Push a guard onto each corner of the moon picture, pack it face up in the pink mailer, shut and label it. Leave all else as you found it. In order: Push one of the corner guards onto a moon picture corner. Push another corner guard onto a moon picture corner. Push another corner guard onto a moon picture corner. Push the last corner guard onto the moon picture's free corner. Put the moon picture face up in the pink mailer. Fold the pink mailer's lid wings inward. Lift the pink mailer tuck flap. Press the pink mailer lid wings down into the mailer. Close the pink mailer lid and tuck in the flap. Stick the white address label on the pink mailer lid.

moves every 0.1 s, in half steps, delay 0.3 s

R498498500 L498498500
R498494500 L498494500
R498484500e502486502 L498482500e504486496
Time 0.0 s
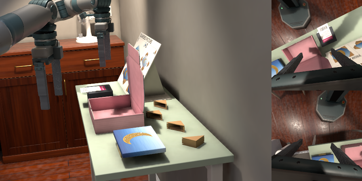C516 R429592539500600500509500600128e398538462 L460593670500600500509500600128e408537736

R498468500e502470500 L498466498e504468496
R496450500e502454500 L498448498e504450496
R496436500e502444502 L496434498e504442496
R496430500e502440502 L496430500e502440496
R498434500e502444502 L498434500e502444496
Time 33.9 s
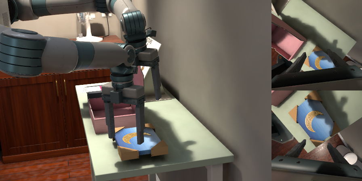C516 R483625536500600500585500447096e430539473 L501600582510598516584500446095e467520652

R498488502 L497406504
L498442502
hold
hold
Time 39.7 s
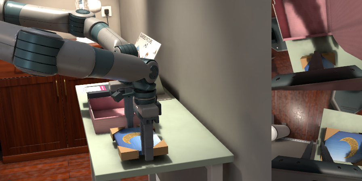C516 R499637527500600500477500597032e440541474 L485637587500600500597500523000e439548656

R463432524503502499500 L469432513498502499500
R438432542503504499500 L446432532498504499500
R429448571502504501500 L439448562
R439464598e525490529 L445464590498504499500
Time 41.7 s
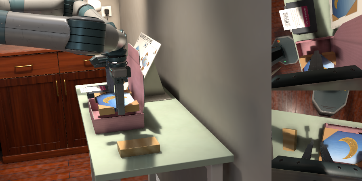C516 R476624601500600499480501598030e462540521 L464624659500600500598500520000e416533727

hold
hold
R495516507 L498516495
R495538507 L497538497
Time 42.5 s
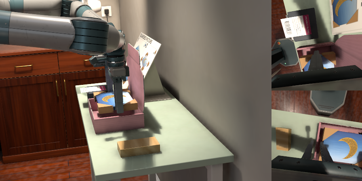C516 R475629605500600499480501598030e462543524 L463629664500600501598500520000e415537728

R496546505 L499546493
R497536503 L498536495
R498522499 L497520501
R500510494 L498508506
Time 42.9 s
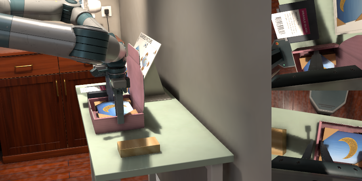C516 R475638605500600499480501598030e461549525 L463639663500600501598500520000e415542727

R499502491 L495500507
L496498505
hold
hold
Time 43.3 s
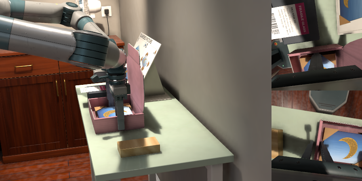C516 R475642605500600500480500598032e461551524 L463642664500600500598500520000e415544727

hold
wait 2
R499498497
L499498497
hold
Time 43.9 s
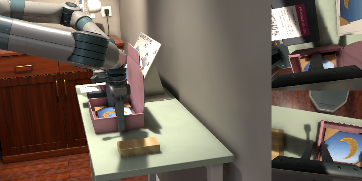C516 R475642604500600500480500598032e461551524 L463642664500600500598500520000e414544727

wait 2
R498466499 L496466499
R498432499 L496432499
R498396499500508500500 L498396499500498500500e500440511
R499378497500518500500 L497378503500498500510
R504372495500542500500 L496372509500500500507
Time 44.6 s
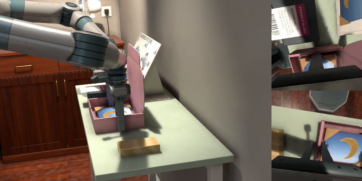C516 R476640604500600500480500598032e461548523 L463640664500600500598500520000e414542728

R509376495500564500503e507428494 L496374516500500500510
R513382494499580502500e504436495 L496382520
R517388494499586502503e502440494 L499390525499500502509
R520392493499588502500e503446499 L504394527
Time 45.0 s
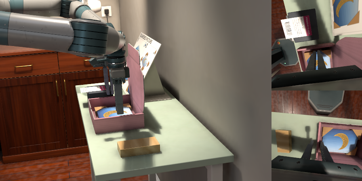C516 R476621603501600500494500600032e462537520 L463621665501600500598499521004e412530731

R523396492500588500500e500446500 L510398530501500503513e491468507
R529396492500588500500 L526396532e494446500
R538396491500588500504 L540398535502500501507
R556406494500588500500 L562406538
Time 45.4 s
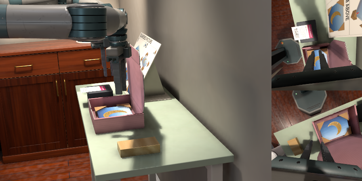C516 R479602603500600500542500591036e462527519 L463602669501600499598500520030e409520735

R572424498500586500500 L577424535
R577454501500580500500 L581452530500500500500
R572480503500570500500 L572480524
R551498503498548499500 L550496516
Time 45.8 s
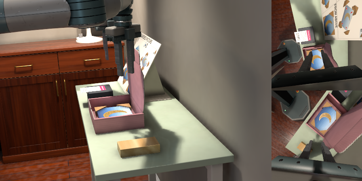C516 R487586602500600500581500558040e462518521 L471586675500600500598500520038e409512733

R528500500499528497500 L527500509
R511500500499512497500
hold
L498498499
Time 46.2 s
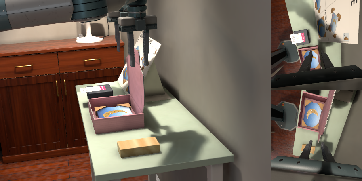C516 R499582602499600499597501523040e463517525 L483582679499600500598501520038e413512729

hold
hold
hold
R496516499 L498518499
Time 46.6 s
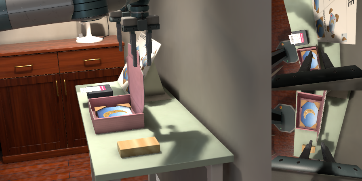C516 R499582602500600499598500521040e463517525 L483582680500600500598500520038e413512729

R496534499 L499536497
R496554499502500501500 L499554497e505526498
R498560499 L499560497
R498560499 L499560497
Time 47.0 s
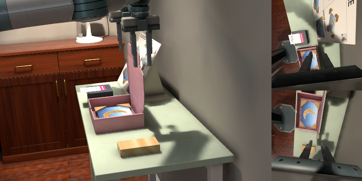C516 R499584602500600499598500521040e463519525 L483584680500600500598500520038e413514729

R496554499501500498460 L496554499500500500462
R496536499 L496536499
R496518499
hold
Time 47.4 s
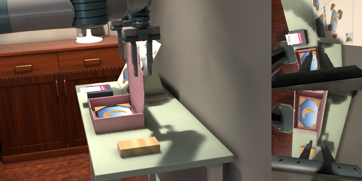C516 R499595602500600500598500521036e463524525 L483595679500600500598500520025e414518729

R496504499500506500500 L496506499500496500500
R490504498500530500500 L493506497500470500500
R481504499500558500500 L487506495500442500500
R474504500500578500500e499496497 L482506491500420500500e500496500
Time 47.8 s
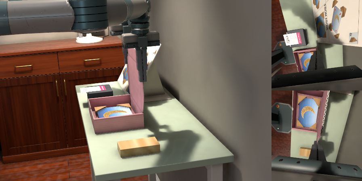C516 R499597602501600500598499521002e463525524 L483596679500600500598500520002e414519729

R471504503500590500500 L479506487500410500500
R469504507500594500500 L481506484500406500500
R470504512500596500500 L481506482500404500500
R472502517499596502500 L485506479500404500500
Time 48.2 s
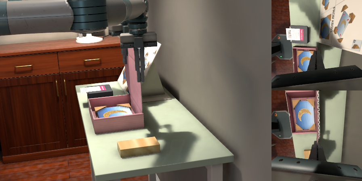C516 R495597602501600500599499483002e463525523 L481596678500600500583500555002e413518730

R473502519499596502500 L486506477499404502500e508498490
R476502523499596502500 L488506476499406502500e512494486
R479502526500596500500 L491506475500406500500
R484502528500596500500 L495506474500404500500
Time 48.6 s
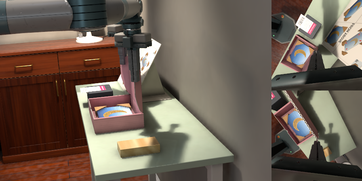C516 R491597604501600500580500440002e463524524 L478596676501600500548499588002e413518730

R488502530500596500500 L500506474500404500500
R493502529500594500500 L501506475500406500500e516502481
R495502528500588500500 L505506476500412500500e517498479
R498502521500564500500 L503506482500438500500
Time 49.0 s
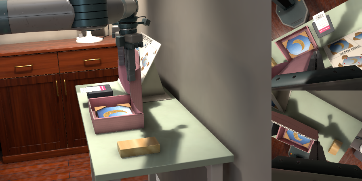C516 R488597608501600500537500407002e464524528 L477596672500600500496500600002e415517728

R499502508500532500500 L501506492500470500500
R500502494500488500500 L497506501500512500500
R500502483500456500500 L494506510500544500500
R501502475500434500500 L491506516500566500500
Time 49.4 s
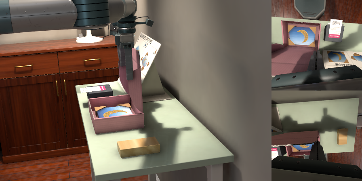C516 R487597613500600500493500400002e464524531 L478596668500600500453500588002e417516725

R505502472500426500500 L493506519500576500500
R507502471500422500500 L496506520500580500500e494510509
R511502472499420502500 L498506521502580501500e495508507
R512502475500422500500 L501506520502578501500e496504505
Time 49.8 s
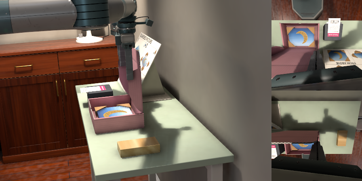C516 R487597610501600500522500402002e464524528 L477596671501600500481500598002e415517728

R513502477500426500500 L501506518500574500522
R510502485500448500500 L501506513500552500500
hold
hold
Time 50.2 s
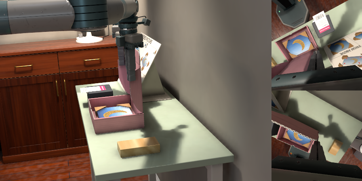C516 R489597606500600500563500422002e463525525 L478596674500600500526500597002e414517729

R499504497 L498492499
L498468499
L499440497
L498408495500494500497
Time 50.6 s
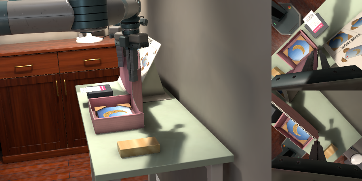C516 R490597605500600500571500430002e463525524 L478598675500600500537500593024e413518730

L494390487500486500488e501442487
L493384469502468501500e508434475
L496390445502452501495e519434458
Re500498506 L517412421500444500500e539446434
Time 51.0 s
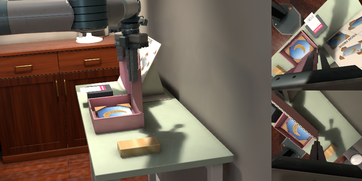C516 R490597605500600500572500430002e463525524 L478587675500600500536500593012e412512730

L539434403499444502495e555460412
L559454394499448502500e564470394
L565470397500454500500
L553494416500464500500
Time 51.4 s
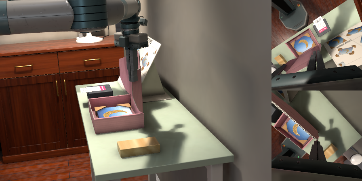C516 R490597605500600500572500430002e463524524 L479570666501600500510500599000e417501721

R499502497500500500500 L536516443501472498500
L516532470
L503538488
L483530493
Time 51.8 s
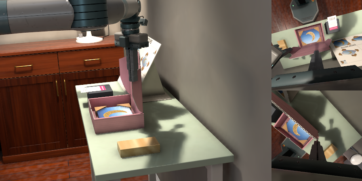C516 R490597605500600500572500430002e463524524 L489566649499600500485499599000e426499705

L466522493
L454516490
L451524489
L454534490499500502500
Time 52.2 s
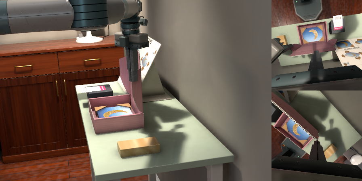C516 R490597605500600500572500431002e463524524 L489572647500600501480499598000e427502705

L459544490e497518514
R500502500 L469554492e501522509
L479560494
L489562496
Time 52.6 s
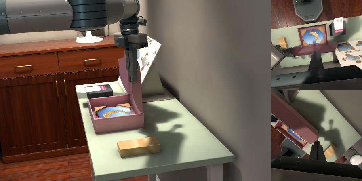C516 R490597605501600500572500431002e463524524 L481574645501600501479500598000e425502709

L497560497
L501554498
L504548500
L503536499
